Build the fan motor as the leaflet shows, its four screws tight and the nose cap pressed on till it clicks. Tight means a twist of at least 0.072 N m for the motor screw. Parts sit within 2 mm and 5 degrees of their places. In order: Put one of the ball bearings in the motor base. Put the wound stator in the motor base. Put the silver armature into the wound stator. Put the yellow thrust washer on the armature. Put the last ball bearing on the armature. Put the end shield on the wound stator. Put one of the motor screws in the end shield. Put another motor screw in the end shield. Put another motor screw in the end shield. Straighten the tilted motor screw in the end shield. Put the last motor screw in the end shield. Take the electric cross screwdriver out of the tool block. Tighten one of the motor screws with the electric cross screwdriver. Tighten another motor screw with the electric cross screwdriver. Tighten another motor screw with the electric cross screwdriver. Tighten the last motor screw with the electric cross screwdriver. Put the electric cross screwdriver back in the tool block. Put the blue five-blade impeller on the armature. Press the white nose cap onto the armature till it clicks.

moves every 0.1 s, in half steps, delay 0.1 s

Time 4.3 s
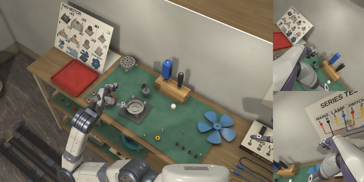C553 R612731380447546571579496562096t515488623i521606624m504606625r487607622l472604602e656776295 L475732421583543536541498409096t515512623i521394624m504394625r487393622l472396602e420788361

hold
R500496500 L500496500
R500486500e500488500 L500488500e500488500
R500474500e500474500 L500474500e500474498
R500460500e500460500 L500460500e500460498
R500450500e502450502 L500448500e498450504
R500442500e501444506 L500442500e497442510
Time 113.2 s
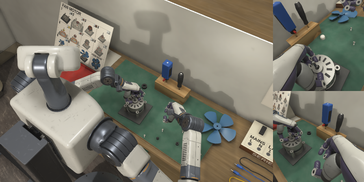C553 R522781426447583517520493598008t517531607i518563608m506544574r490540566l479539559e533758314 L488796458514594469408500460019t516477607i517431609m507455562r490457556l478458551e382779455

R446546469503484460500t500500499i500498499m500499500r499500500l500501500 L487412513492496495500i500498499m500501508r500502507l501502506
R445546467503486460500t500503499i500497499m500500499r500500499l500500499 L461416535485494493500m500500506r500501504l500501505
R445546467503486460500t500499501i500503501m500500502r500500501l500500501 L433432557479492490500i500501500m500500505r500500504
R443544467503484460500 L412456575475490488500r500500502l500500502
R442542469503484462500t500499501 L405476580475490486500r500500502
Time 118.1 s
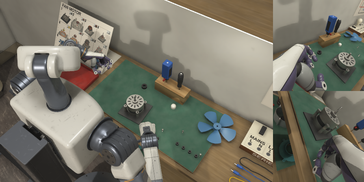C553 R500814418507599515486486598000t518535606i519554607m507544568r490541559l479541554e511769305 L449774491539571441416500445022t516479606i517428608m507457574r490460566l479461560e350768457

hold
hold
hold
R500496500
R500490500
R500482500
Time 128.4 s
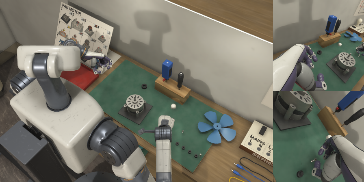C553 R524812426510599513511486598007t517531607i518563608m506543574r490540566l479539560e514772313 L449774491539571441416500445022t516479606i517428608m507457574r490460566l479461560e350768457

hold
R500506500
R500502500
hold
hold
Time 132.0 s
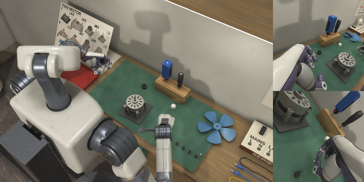C553 R524808425511599513511486598000t518535606i520554608m506544564r490541558l478541552e515771313 L449774491539571441416500445022t516479606i517428608m507457574r490460566l479461560e350768457

R496482502500498500500
R488460505498496500500
R467440511498492500500
R445434515496488500500
R424432524494486500500
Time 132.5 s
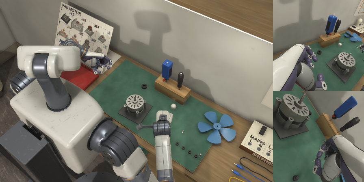C553 R520800427510599512508487599000t518535606i520554608m506544564r490541558l478541552e517771315 L449774491539571441416500445022t516479606i517428608m507457574r490460566l479461560e350768457

R411438531494486500500
R403446536494486500500
R398456540494484501500
R398466548494484501500
R399480554494484501500
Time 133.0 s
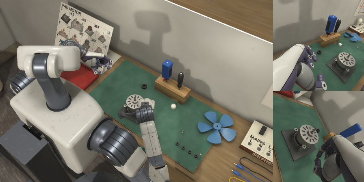C553 R497787434509599509495492600000t518535606i520554608m506544564r490541558l478541552e515778334 L449774491539571441416500445022t516479606i517428608m507457574r490460566l479461560e350768457

R403496562494486500500
R410514569494486500500
R432532571494486500500
R454546566496486500500e489498555
R477548554498490502500e515490535
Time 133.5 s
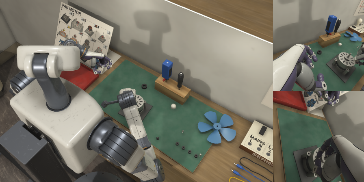C553 R477789450509599504483497599000t518535606i520554608m506544564r490541558l478541552e506783358 L448774491539571441416500445022t516479606i517428608m507457574r490460566l479461560e350768457

R493542538498494502500t501503499i500496497r500501500e520490520
R502526520500496502500
R501512508
hold
hold
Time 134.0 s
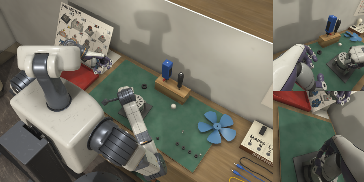C553 R475796457508600504479498598000t518535607i519554608m507544564r490542558l478541552e508782363 L449774491539571441416500445022t516479606i517428608m507457574r490460566l479461560e350768457

hold
R502506500
R502510498
R502512498
R500510500
R500510500
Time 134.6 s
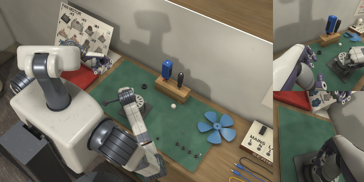C553 R475797457508600504479498598000t518535607i519554608m507544564r490542558l478541552e508782362 L449774491539571441416500445022t516479606i517428608m507457574r490460566l479461560e350768457

R500510500
R502508500
R500506500
hold
hold
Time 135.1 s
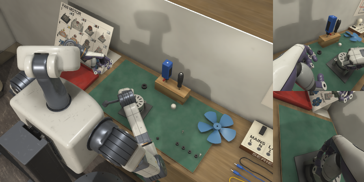C553 R475799457508600504479498598000t518535606i519554607m507544564r490542558l478541552e508782362 L448774491539571441416500445022t516479606i517428608m507457574r490460566l479461560e350768457

R502506502
hold
Ri500498499
hold
hold
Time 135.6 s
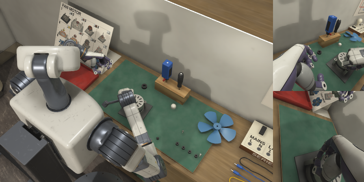C553 R475799457508600504479498598000t518534606i519553607m507544564r490542558l478541552e508782361 L448774491539571441416500445022t516479606i517428608m507457574r490460566l479461560e350768457

R502498500
R502492500
R502492498
R500496496
R500502496
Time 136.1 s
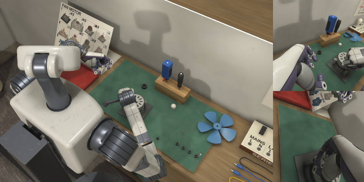C553 R475798457508600504479498598000t518535607i519554607m507544564r490542558l478541552e508782362 L449774491539571441416500445022t516479606i517428608m507457574r490460566l479461560e350768457

R500506498
R500506500
R500506500
R500504500
hold
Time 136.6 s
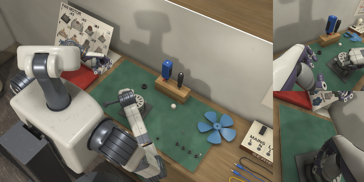C553 R475799456508600504479498598000t518535607i519554607m507544564r490542558l478541552e508782361 L449774491539571441416500445022t516479606i517428608m507457574r490460566l479461560e350768457

R500502500t500505498
hold
hold
hold
R500502502
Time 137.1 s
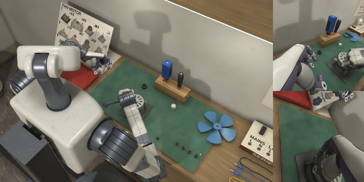C553 R475800456508600504479498598000t518536607i519554608m507544564r490542558l478541552e508782361 L449774491539571441416500445022t516479606i517428608m507457574r490460566l479461560e350768457

R500504506
R500506506
hold
R500504500
hold
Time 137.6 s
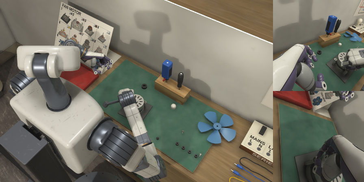C553 R475800457508600504479498598000t518536606i519555608m507544564r490542558l478541552e508782361 L448774491539571441416500445022t516479606i517428608m507457574r490460566l479461560e350768457

hold
R500502498
hold
R500502496
R500502494
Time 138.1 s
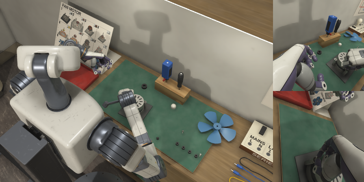C553 R475800457508600504479498598000t518536606i519555608m507544564r490542558l478541552e508782361 L449774491539571441416500445022t516479606i517428608m507457574r490460566l479461560e350768457

R500504496
R500506498
hold
hold
hold
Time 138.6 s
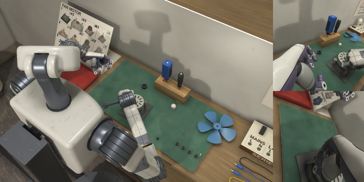C553 R475801456508600504479498598000t518536606i519555607m507544564r490542558l478541552e508782360 L448774491539571441416500445022t516479606i517428608m507457574r490460566l479461560e350768457

R502502500
hold
R504502500
hold
R502504500
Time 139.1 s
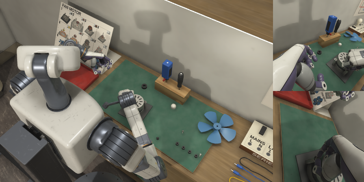C553 R475801456508600504479498598000t518536606i519554607m507544564r490542558l478541552e508782360 L448774491539571441416500445022t516479606i517428608m507457574r490460566l479461560e350768457

hold
hold
R502504500t500502499i500498500
Rt500501500i500500501
Rt500498500i500502500
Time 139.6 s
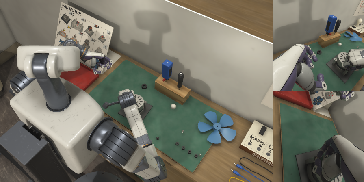C553 R475801456508600504479498598000t518536606i519554607m507544564r490542558l478541552e508782360 L448774491539571441416500445022t516479606i517428608m507457574r490460566l479461560e350768457

Rt500496500i499505500
Rt500494500i499509500m500500502r500500502l500500502
Rt500497500i499509501m500499506r500499504
Ri499505501m500499507l500498505
Ri500501501m500500506r500500504
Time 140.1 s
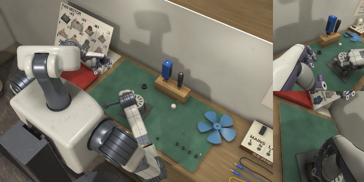C553 R475801456508600504479498598007t518531606i518562607m507544567r490542560l478541554e508782360 L449774491539571441416500445022t516479606i517428608m507457574r490460566l479461560e350768457

Ri500499500m500501504r500501503l500500503
R500500500r500500502l501500502
R500490500m500500502r500500502l501500502
R500470500
R509450493500498500500r500499501
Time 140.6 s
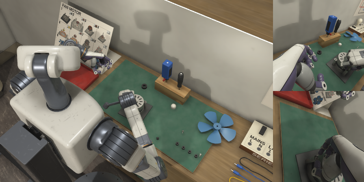C553 R475801455508600504479498598007t518531606i518563608m507544574r490541564l479539558e508782360 L449774491539571441416500445022t516479606i517428608m507457574r490460566l479461560e350768457

R524440476502494500500r500499501
R548450456502488500500
R572470436504484502500
R586490427504482502500
R591504423504484502500
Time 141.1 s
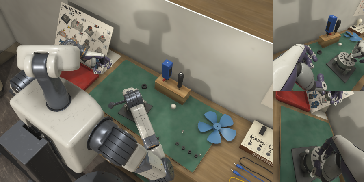C553 R483790448507600506472496596007t518531606i518563608m507543574r490540566l479539559e517779355 L448774491539571441417500445022t516479606i517428608m507457574r490460566l479461560e350768457

R592512427504484502500
R594520430502484502500
R596522436502482502500
R597524438504482502500
R599526440504484502500e537422415
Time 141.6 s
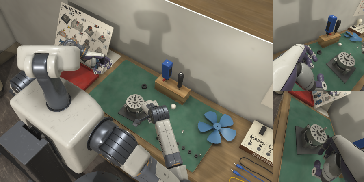C553 R506793431505599510459493591007t518531606i518563608m507543574r490540566l479539559e533764328 L448774491539571441417500445022t516479606i517428608m507457574r490460566l479461560e350768456

R601528444504484502500
R604528452504484502500
R608528459504484502500
R605528467504484502500
R600528474504484502500
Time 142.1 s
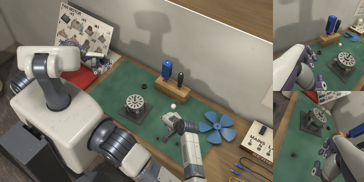C553 R531799418501599514447489584007t518531606i518563608m507543574r490540566l479539559e541747312 L448774491539571441417500445022t516479606i517428608m507457574r490460566l479461560e350768457

R586522485504486500500
R567516493502488500500
R542510497
R522506500500496500500
L500500500
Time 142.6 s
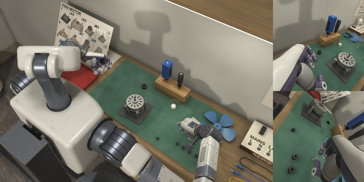C553 R550804415498599517439486578007t518531606i518563608m507543574r490540566l479539559e542747314 L449774491539571441416500445022t516479606i517428608m507457574r490460566l479461560e350768457

hold
hold
R499500512
R496502524
R493510532
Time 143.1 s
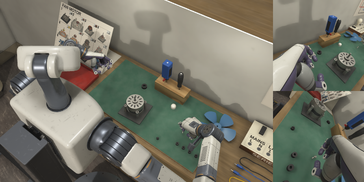C553 R550804416498599517438486577007t518531606i518563608m507543574r490540566l479539559e542748315 L449774491539571441416500445022t516479606i517428608m507457574r490460566l479461560e350768457

R493520532
R493528532
R494528528
R497528516
R500526506
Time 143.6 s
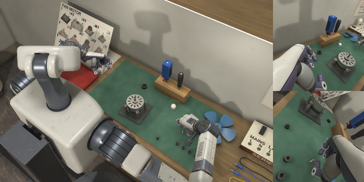C553 R549809423498599516438486577007t518531606i518563608m507543574r490540566l479539559e542754322 L449774491539571441416500445022t516479606i517428608m507457574r490460566l479461560e350768457

R500522500
R498518500
R500510500
R500506500
hold
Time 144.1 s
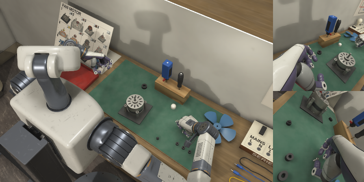C553 R549814424498599516438486577007t518531606i518563608m507543574r490540566l479539559e540756324 L449774491539571441416500445022t516479606i517428608m507457574r490460566l479461560e350768457

hold
hold
Rt500505500i501495500
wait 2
Ri500495500
Ri500495500
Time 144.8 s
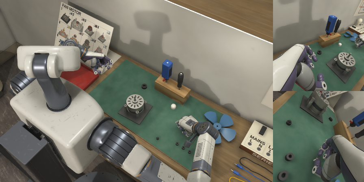C553 R549814424498599516438486577000t518535606i519558608m507543574r490540566l479539559e540756324 L449774491539571441416500445022t516479606i517428608m507457574r490460566l479461560e350768457

Rt500496500i500495500
Rt500498499i500500499
Rt500502498i500499498m500500498r500500499l500500499
Rt500505498i500497498m500500497r500500497l500500497
Rm500500497l501500497
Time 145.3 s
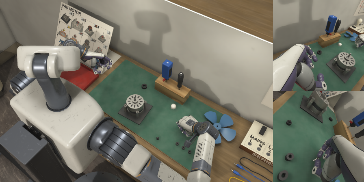C553 R549814424498599516438486577000t518534606i519554607m507543574r490540566l479539559e540756324 L449774491539571441416500445022t516479606i517428608m507457574r490460566l479461560e350768457

Rm500500497r500500497
Rt500503499m500500497r500500497l501501498
Rt500502500i500498499m500500497
Rm500500497r500501498l500501498
hold
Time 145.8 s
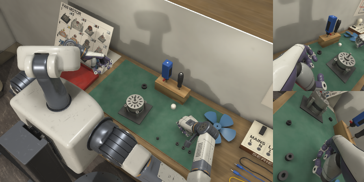C553 R549814424498599516438486577000t518535606i519554608m507544568r490541561l479540555e540756324 L449774491539571441416500445022t516479606i517428608m507457574r490460566l479461560e350768457

hold
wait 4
R500496500
R500492500
R500484500
R500478502
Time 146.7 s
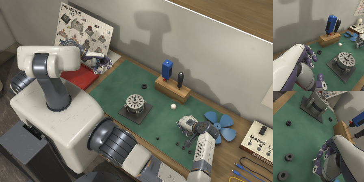C553 R549813424498599516438486577000t518535606i519554608m507544567r490541560l479540554e540756324 L449774491539571441416500445022t516479606i517428608m507457574r490460566l479461560e350768457

R500474502i500497499m500500501l500500501
R500476500
hold
R500494500
hold
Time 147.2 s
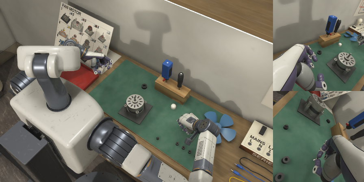C553 R549808424498599516438486577000t518535607i519554608m507544568r490541560l479540555e542754323 L449774491539571441416500445022t516479606i517428608m507457574r490460566l479461560e350768457

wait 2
R492484505500494500500
R481466514500488498500
R461450529500478498500
R444446542498472498500
R429442554498466498500
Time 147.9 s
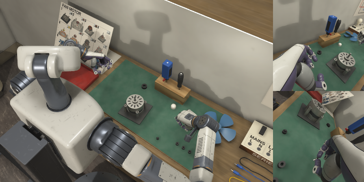C553 R545803426498599516433487573000t518535607i519554608m507544568r490541560l479540555e543753325 L449774491539571441416500445022t516479606i517428608m507457574r490460566l479461560e350768457

R421442560498462496500
R417446563498462496500
R414448565498462496500
R414454565498462496500
R412458567498460496500
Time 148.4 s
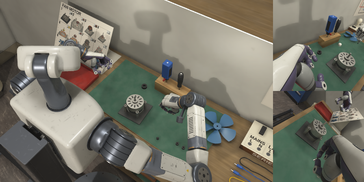C553 R526789440497599514414490549000t518535607i519554608m507544568r490541560l479540555e545755345 L449774491539571441416500445022t516479606i517428608m507457574r490460566l479461560e350768457

R410464567498460496500
R410468569498462496500
R406474568498462496500
R406484570498462498500
R408502569498462498500
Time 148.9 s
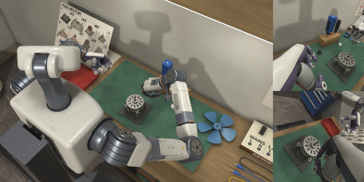C553 R505781456496599511402494519000t518535607i519554608m507544568r490541560l479540555e541755373 L449774491539571441416500445022t516479606i517428608m507457574r490460566l479461560e350768457

R412520565500462496500
R427546554500464496500t501504498i501497498
R447562540500468496500l500500499
R470564522498474498500i501496498m500501499r500501499
R487550509500482498500t500505498m500501498l500500498
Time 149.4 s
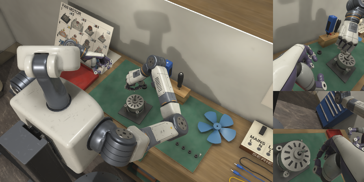C553 R485788471496600509401497488000t518535607i519554608m507544568r490541560l478540555e528754396 L448774491539571441416500445022t516479606i517428608m507457574r490460566l479461560e350768457

R498532502500490498500r500501498
Rm500500498l500501499
R500504500
hold
Rt500503498i500497498
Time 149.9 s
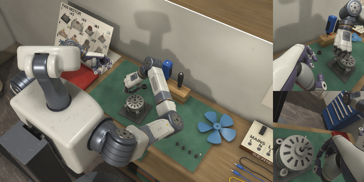C553 R484795472496600508402498479000t518536607i519554608m507544565r490542558l478541553e525754399 L449774491539571441416500445022t516479606i517428608m507457574r490460566l479461560e350768457

Rm500500501r500499501l501499501
Rm500500502
R502504500r500499502
R504512502m500500502l500500501
R504516502
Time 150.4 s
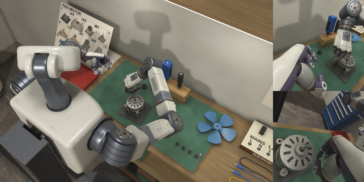C553 R484795472496600508402498479000t517535607i519554608m507544567r490541560l479540554e525754399 L449774491539571441416500445022t516479606i517428608m507457574r490460566l479461560e350768457

R502516502
R500514500
R500510500
R500508500
R500506500
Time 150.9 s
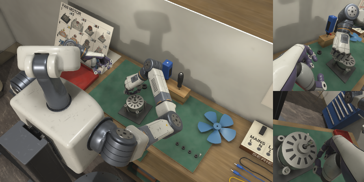C553 R484799472496600508402498479000t517535607i519554608m507544568r490541560l478540554e524755399 L449774491539571441416500445022t516479606i517428608m507457574r490460566l479461560e350768457

R500506500
hold
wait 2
R498502500
R498504500
R498506498
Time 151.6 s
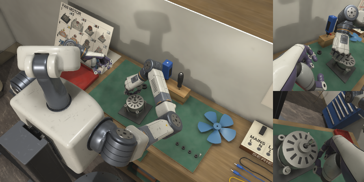C553 R484800472496600508402498479000t517535607i519554608m507544568r490541560l478540554e524755398 L449774491539571441416500445022t516479606i517428608m507457574r490460566l479461560e350768457

hold
R500504498
R500504500
hold
hold
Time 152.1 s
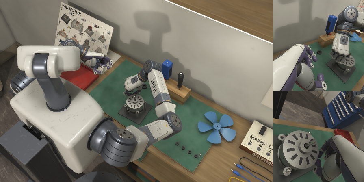C553 R484801472496600508402498479000t517535606i519554608m507544568r490541560l478540554e524756398 L449774491539571441416500445022t516479606i517428608m507457574r490460566l479461560e350768457

hold
Rt500501499i500499499
Rt500500499i500499500
Rt500498500i500502500
Rt500495502i499505500
Rt500493502i499509500m500500502r500500502l500500501
